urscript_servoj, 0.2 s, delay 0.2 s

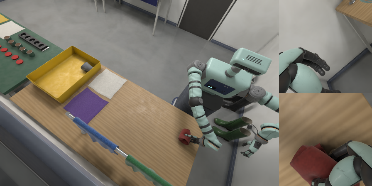R joints 103 8 -95 44 131 -129 14, 551 -70 850, -3 -95 -30, 1 30 -95, 19, tips 13 21 105, 18 53 106, 3 53 105. L joints 89 93 -69 129 92 -79 88, 493 270 972, 0 -1 -100, -100 0 0, 40, tips 13 -13 104, 18 -66 105, 3 -66 105. Torso joints 176. Base. Camera 968 -366 1832, -50 -17 -85, -46 88 10
servoj([1.7890, 0.1404, -1.6649, 0.7726, 2.2946, -2.2546, 0.2455]) # right
rq_move(195) # right
set_thumb([0.013, 0.021, 0.105]) # right
set_index([0.018, 0.053, 0.106]) # right
set_middle([0.003, 0.053, 0.105]) # right
servoj([1.5606, 1.6311, -1.1971, 2.2566, 1.6066, -1.3701, 1.5319]) # left
rq_move(128) # left
set_thumb([0.013, -0.013, 0.104]) # left
set_index([0.018, -0.066, 0.105]) # left
set_middle([0.003, -0.066, 0.105]) # left
set_torso([0.176])
set_base([0.000, 0.000, 0.0000])

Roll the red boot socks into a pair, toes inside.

servoj([1.7739, 0.2195, -1.6015, 0.8907, 2.2342, -2.1311, 0.2290]) # right
rq_move(205) # right
set_thumb([0.013, 0.023, 0.104]) # right
set_index([0.018, 0.052, 0.105]) # right
set_middle([0.003, 0.052, 0.104]) # right
rq_move(127) # left
set_base([0.000, 0.000, 0.0003])
